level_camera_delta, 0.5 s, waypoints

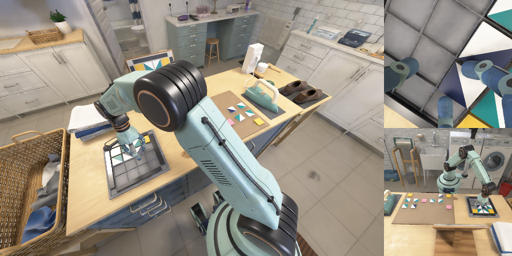R -266 565 286, 12 96 -23, -45 26 85, 50, tips 0 -43 147, 25 11 149, -27 12 149. Base. Camera 601, 0 79 61, 100 0 0

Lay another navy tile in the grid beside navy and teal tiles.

R524476507500499500520t500502500i513510498m490509498
